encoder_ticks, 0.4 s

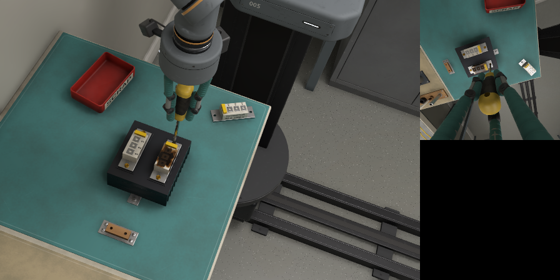R joints 29 -30 13 120 -15 56 -129, 486 -73 1036, -1 -1 -100, -91 -43 1, 28. Torso joints 813. Base. Camera 1113 77 1915, -55 -7 -83, -33 93 14
2382,1703,2191,3412,1872,2688,582,28,813,0,0,2048

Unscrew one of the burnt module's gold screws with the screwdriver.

2380,1705,2181,3410,1870,2699,594,20,812,0,0,2048
